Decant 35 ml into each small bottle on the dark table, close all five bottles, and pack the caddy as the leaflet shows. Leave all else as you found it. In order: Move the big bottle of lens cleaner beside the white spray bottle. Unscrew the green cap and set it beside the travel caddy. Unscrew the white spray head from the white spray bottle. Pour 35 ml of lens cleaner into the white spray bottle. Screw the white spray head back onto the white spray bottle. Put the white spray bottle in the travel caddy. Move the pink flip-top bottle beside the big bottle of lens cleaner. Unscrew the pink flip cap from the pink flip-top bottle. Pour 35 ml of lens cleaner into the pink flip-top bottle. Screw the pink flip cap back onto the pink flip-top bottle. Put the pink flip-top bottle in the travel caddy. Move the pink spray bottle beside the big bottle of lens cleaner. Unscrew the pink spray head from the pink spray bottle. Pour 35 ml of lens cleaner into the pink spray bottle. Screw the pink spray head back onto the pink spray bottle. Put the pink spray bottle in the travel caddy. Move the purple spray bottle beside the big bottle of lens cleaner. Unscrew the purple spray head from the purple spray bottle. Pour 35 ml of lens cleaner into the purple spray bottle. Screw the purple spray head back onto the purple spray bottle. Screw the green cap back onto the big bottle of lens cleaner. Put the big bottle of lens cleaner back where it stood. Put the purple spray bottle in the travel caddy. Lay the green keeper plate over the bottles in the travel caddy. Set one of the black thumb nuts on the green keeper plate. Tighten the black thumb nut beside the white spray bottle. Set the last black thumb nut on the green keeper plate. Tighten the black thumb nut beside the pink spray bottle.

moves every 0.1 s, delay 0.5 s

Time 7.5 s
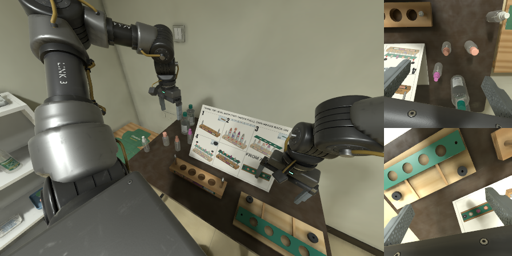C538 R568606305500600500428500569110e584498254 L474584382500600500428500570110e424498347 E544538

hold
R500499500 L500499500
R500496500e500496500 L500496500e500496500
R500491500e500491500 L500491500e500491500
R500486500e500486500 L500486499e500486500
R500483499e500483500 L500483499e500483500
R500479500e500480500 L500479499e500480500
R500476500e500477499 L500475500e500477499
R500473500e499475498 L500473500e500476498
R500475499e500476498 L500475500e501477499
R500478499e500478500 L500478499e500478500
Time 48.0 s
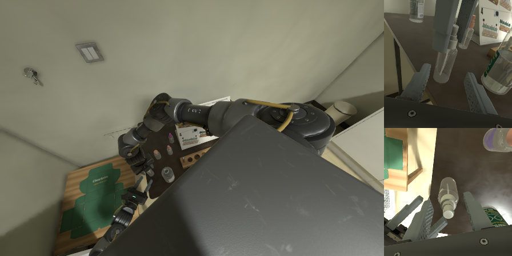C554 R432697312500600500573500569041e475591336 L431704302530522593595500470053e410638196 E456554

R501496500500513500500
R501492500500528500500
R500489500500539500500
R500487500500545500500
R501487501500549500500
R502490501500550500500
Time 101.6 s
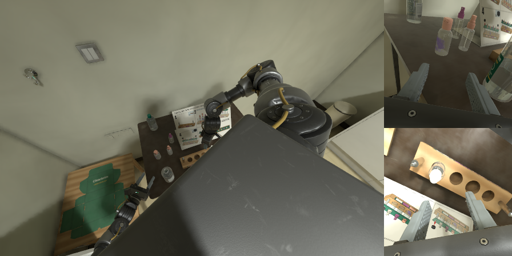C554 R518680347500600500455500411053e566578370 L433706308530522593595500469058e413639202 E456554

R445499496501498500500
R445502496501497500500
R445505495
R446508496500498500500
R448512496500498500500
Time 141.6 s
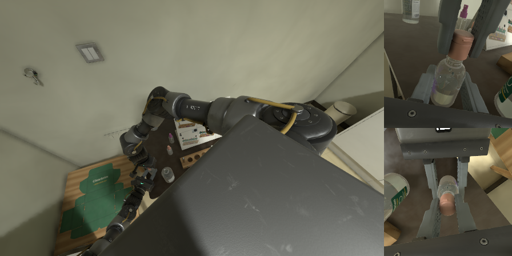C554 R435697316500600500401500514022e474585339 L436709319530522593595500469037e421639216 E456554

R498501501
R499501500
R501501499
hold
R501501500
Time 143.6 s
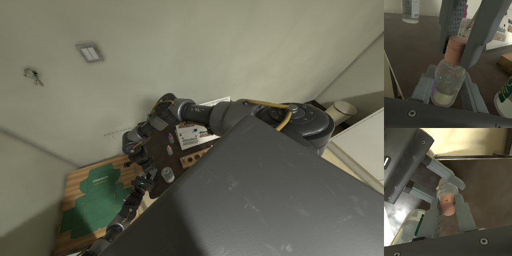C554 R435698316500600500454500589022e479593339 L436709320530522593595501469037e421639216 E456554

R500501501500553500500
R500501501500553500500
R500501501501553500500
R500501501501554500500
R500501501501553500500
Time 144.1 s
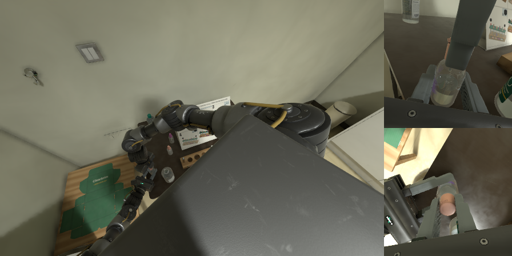C554 R435699316500600499555500583022e485603338 L436709320530522593595501469037e421639216 E456554

R501501501501553500500
R501501501501553500500
R501501501500554500500
R500501501500554500500
R500501501501554499500
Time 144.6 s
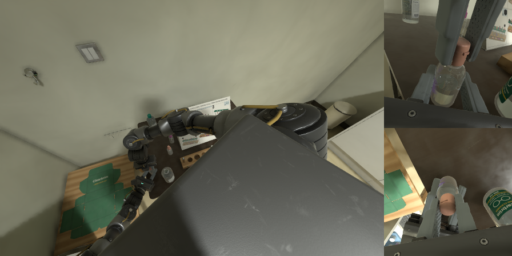C554 R435699316500600499600500504022e489609335 L436709320530522593595501469037e421639217 E456554

R500501501501554499500
R501501501500553500500
R501501501500553500500
R501501500500553499500
R501501500500549499500
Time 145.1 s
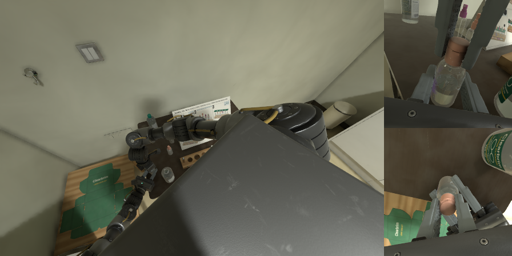C554 R435699316500600500560500420022e492616331 L437709320530522593595501469037e421639217 E456554

R501501500500532499500
R501500500500513499500
hold
hold
R500500500500500500500
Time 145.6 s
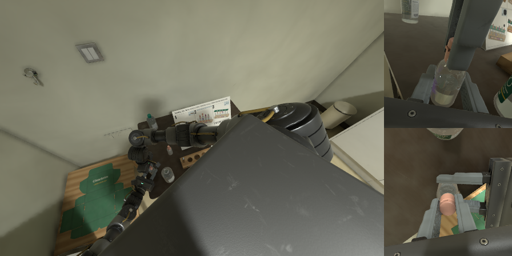C554 R435699316499600500471500404022e495621326 L437709320530522593595500469037e421639216 E456554

hold
hold
hold
R500500500500499499510
R501500500501495499500
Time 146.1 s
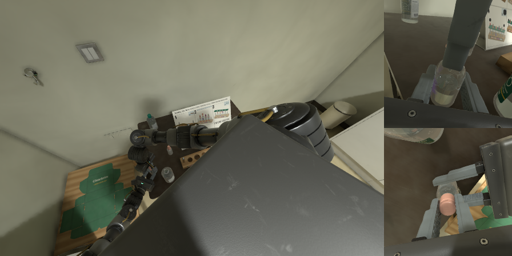C554 R435699316499600500459500409022e496622325 L437709320530522593595500469037e421639216 E456554

R501500500501476500500
R499500499500457500500
R499499500500447500500
R499499500500446500500
R500500500500445500500
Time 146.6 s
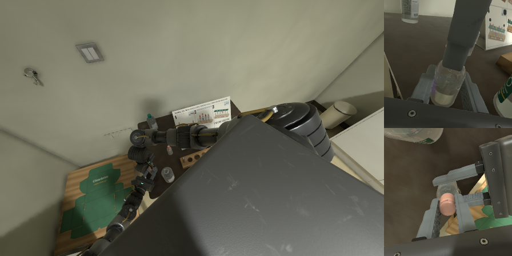C554 R435699316500600500461500408029e495622325 L436709320530522593595500469037e421639216 E456554

R500500500500445500500
R500500500500445500500
R500499499500445500500
R500499500500445500500
R500500500500446500500
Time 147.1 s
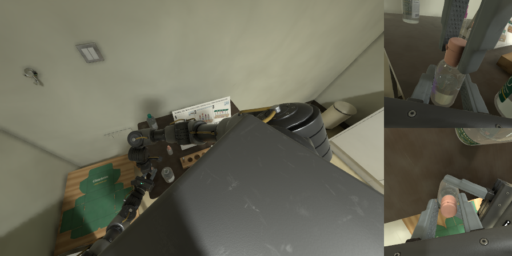C554 R435699316500600501537501407032e494618329 L436709319530522593595500470037e421639216 E456554

R500500500500446499500
R500500500500446500500
R500499500500446500500
R500500500499445500500
R500499500500445500500
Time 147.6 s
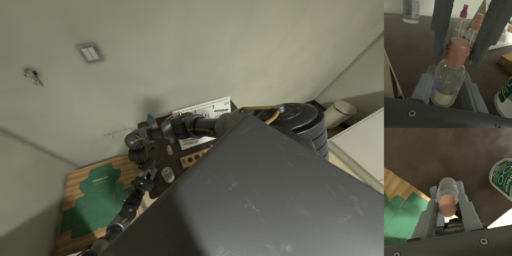C554 R435699316499600500598501480032e491612334 L436709319530522593595500469037e421639216 E456554

R500500500500449500500
R500500499500467500500
hold
hold
R500499500500500500481
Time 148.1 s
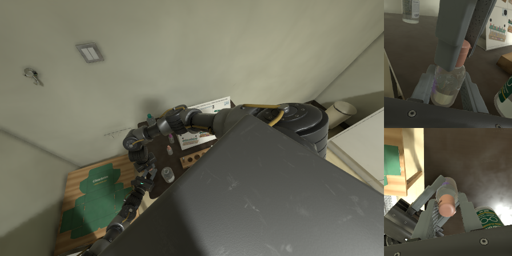C554 R435699316500600500564500577032e486604337 L436709319530522593595500469037e421639216 E456554

hold
R500500500
hold
hold
hold
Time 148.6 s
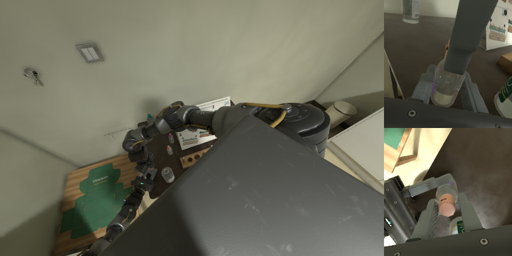C554 R435699316500600500539500592032e485602338 L436709319530522593595500469037e421639216 E456554

R500500501500504500500
R500500501500522500500
R500500501500542500500
R501501500500553500500
R500500500500555500500
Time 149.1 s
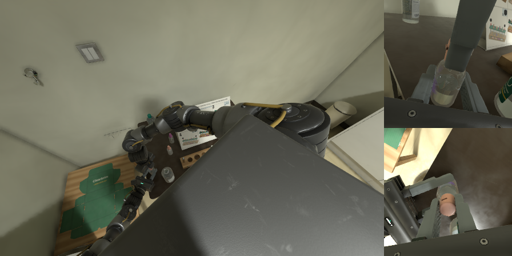C554 R435699316500600500539500592022e485602338 L436709320530522593595500469037e421639217 E456554

R500500500500555500500
R500500501500554500500
R500500501500554500500
R501500501500555500500
R501501501500555500500
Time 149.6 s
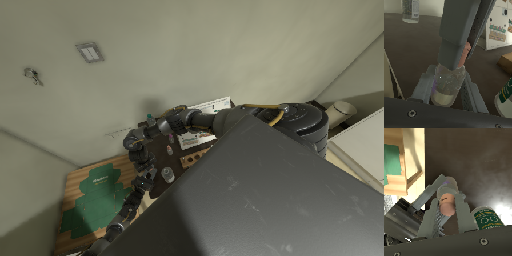C554 R435699316500600500584501554022e487606337 L436709320530522593595501469037e421639216 E456554

R501500500500554499500
R500500500501555499500
R500501500501555500500
R501500500500554500500
R501500501500555500500
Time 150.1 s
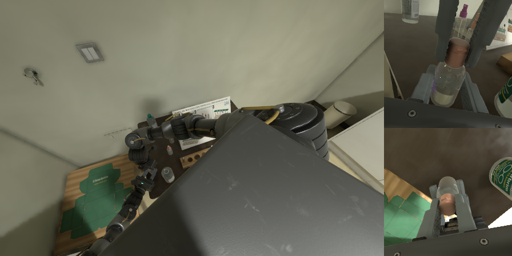C554 R435699316499600499588500452022e492614333 L437709320530522593595501469037e421639216 E456554

R501500500500555500500
R501500500500552500500
R500500500500534500500
hold
hold
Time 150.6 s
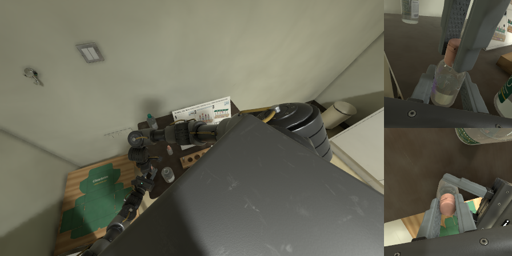C554 R435699316500600500509500400022e494620328 L437709320530522593595501469037e421639216 E456554

hold
L499500501500497500521
hold
hold
hold
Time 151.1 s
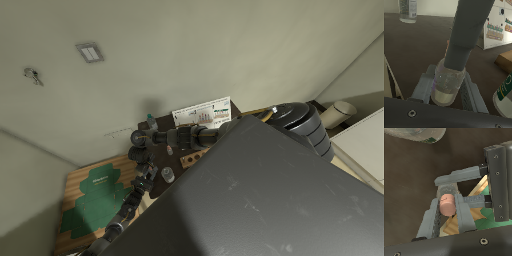C554 R435699316500600500463500407022e496623325 L437709319532522592595500467037e420639217 E456554

L500500499500500500495
L499498493500500500500
R500499500 L497497487
R499490500e495492508 L495496482
R499481500e488476523 L494495481
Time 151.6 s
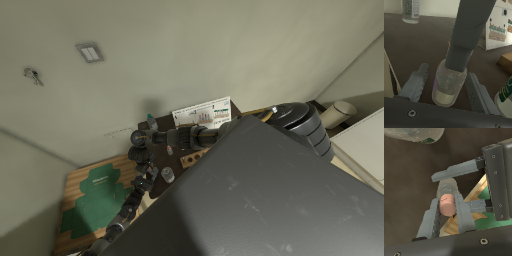C554 R435699316500600500461500408022e496623324 L436709319530522593595500469058e420639216 E456554

R501472501500499500500e485461538 L494495482
R510466504500498499500e488452545 L496496485
R523463508499497499500e498452546 L497497489
R538467512499495499500e514460545 L499498494
R548472515499494499500e525465544
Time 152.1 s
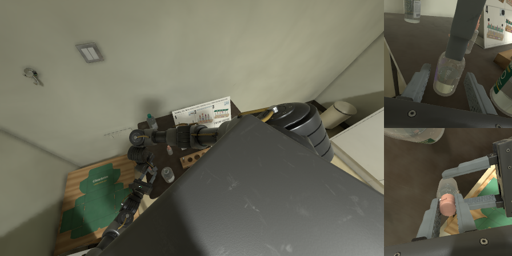C554 R435696316499600501461500408022e494619329 L434707313530522593595500470053e416639208 E456554

R552475517499494499500e529464542
R552475517499494499500e529459539
R552475516499493499500e529455535
R552476516500493499500e530454531
R553479516500493499500e532455527
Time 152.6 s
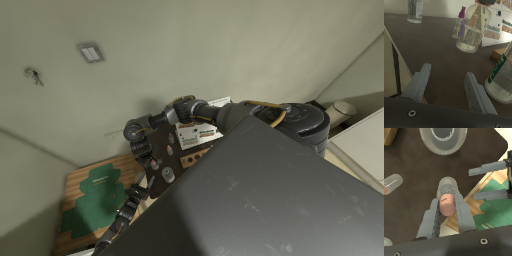C554 R448679320499600501467501405022e497598352 L433706308530522593595500469053e413639202 E456554

R555484516499493499500e538461523
R556489517499493499500e548475519
R555496518499493499500e556488514
R554502517500493499500
R547506515500494500500e559504504
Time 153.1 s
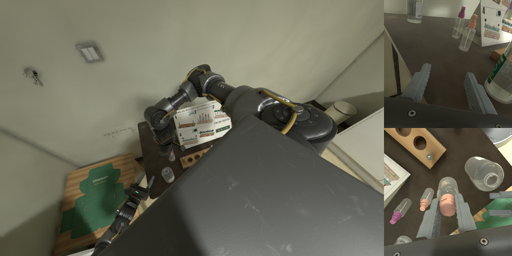C554 R474667329499600501479501402022e513576369 L433706308530522593595500469053e413639202 E456554

R538508511500495500500
R525506508
R511503503
hold
R499500500
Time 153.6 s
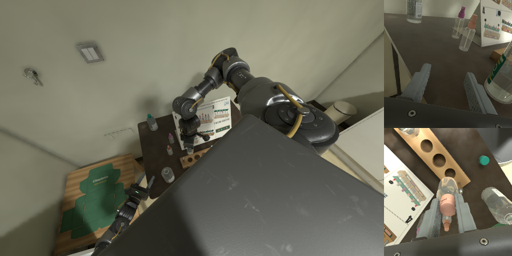C554 R499666336500600500490500401022e534569375 L433706308530522593595500469053e413639202 E456554

hold
hold
R500509500
R499521499
R499533499
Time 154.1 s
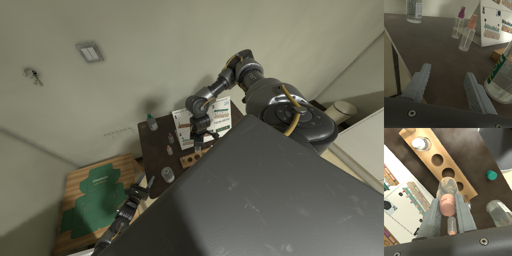C554 R508667339500600500493500400022e549570375 L433706308530522593595500469053e413639202 E456554

R500538500500499500500
R500539500
R500535500
R500526500
R500517499
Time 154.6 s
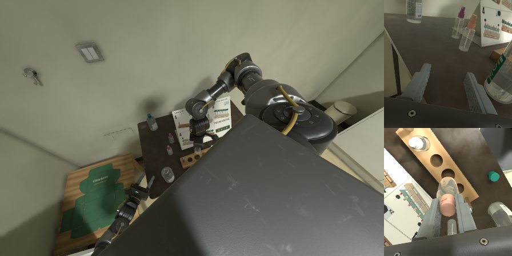C554 R507675339500600500493500400022e548576374 L433706308530522593595500469053e413639202 E456554

R500511499e497504498
R500508500
L500500500
R500502500
hold
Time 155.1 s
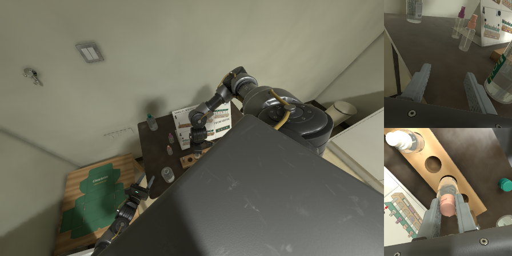C554 R507691339500600500494500400022e548585371 L433706308530522593595500469053e413639202 E456554

hold
R500506500
R500512500500500500516
R500511500
hold
